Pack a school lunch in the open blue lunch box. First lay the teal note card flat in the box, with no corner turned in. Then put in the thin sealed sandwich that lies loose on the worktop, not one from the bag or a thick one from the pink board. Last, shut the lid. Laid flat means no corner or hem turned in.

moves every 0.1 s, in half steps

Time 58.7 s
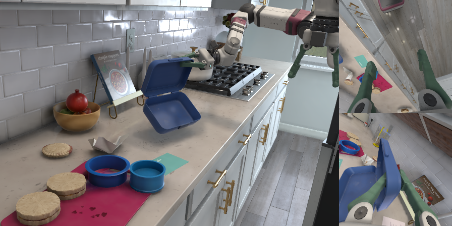C519 R515557571410511458458460581004e589509632 L601545467500600500578500437100e658508478

R499494496506500508500
R498494491509500511500
R498492487513500512500
R496490484516502515500
R497490482518502518500
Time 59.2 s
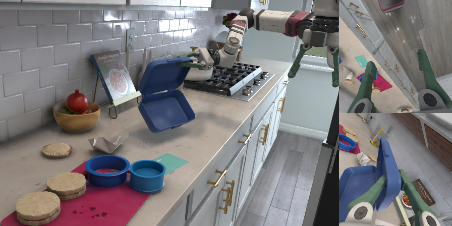C519 R514556568408507461463447576004e589515633 L601545467500600500578500437100e658508478

R497492482515500519500
R497492482516500517500
R496490484518500518500
R496490484520500518500
R497490482520500518500
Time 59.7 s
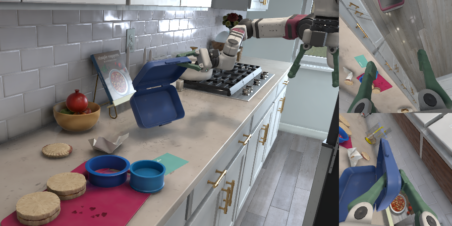C519 R513554564407498462474428565004e590526633 L601545467500600500578500437100e658508478

R499490483518500518500
R498492485518500516500
R498492485520502516500
R498490485522502519500
R498490485520502518500
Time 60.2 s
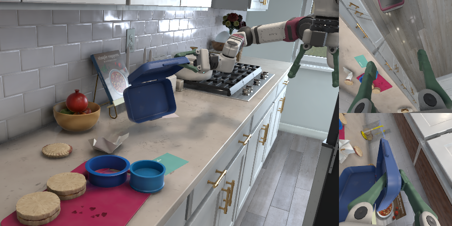C519 R511552560408492463487414550004e590534631 L601545467500600500578500437100e658508478

R498492487520502516500
R498492487522500517500
R498492487522500517500
R498488487520502518500
R497488489520502516500
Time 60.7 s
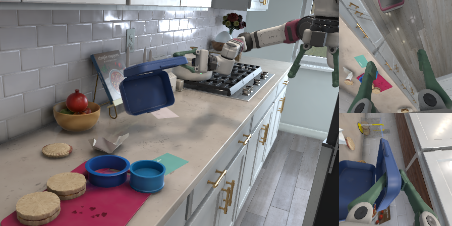C519 R510551556409486462501405532004e590540628 L601545467500600500578500437100e658508478

R495486488522500517500
R495486490522500517500
R494486492520502516500
R492482493520502516500
R491480495522502517500
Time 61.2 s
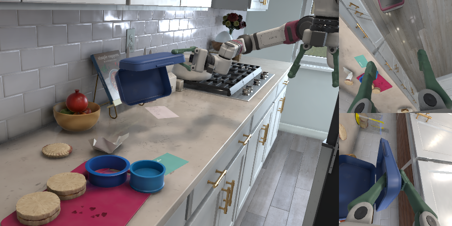C519 R507547553410481460515402512004e589542626 L601545467500600500578500437100e658508478

R491480495522502517500
R492482493522500517500
R491482495522500517500
R493482496520502516500
R493482496520502516500
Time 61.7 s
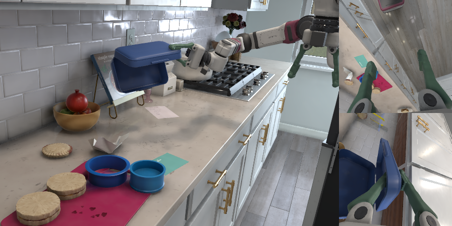C519 R504543552413478457529405492004e588540625 L601545467500600500578500437100e658508478

R493482496519502514500
R495486496516500511500
R499490498510500507500
hold
hold
